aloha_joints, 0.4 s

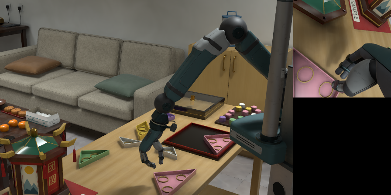R joints -75 37 106 22 0, 176 489 92, -10 -37 -93, 24 89 -38, 14, tips 15 33 124, 21 61 125, 5 61 125. Torso joints 618. Base. Camera -1038 1116 834, 85 -41 -33, -43 -90 1
[-1.307, 0.644, 1.858, 0.382, 0.002, 0.14, 0.015, 0.033, 0.124, 0.021, 0.061, 0.125, 0.005, 0.061, 0.125, 0.618, 0.000, 0.000, 0.000]

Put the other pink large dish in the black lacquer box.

[-1.305, 0.644, 1.858, 0.381, 0.001, 0.14, 0.015, 0.033, 0.124, 0.021, 0.061, 0.125, 0.005, 0.062, 0.125, 0.618, 0.000, 0.000, 0.036]
